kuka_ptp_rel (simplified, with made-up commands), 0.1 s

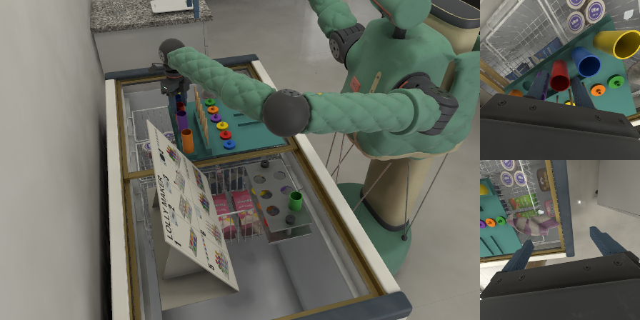R joints -11 117 24 104 119 -94 23, 632 -555 273, 0 0 -100, 0 -100 0, 110. L joints 106 10 -99 83 -74 86 -159, 791 -168 90, 0 0 -100, -77 -63 0, 47. Torso joints 474. Base. Camera 967 1026 906, -24 -70 -67, -95 32 0

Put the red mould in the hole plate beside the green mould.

L: PTP_REL {A1 -0.08, A2 0.05, A3 -0.05, A4 0.08, A5 -0.08, A6 -0.08, A7 0.03}
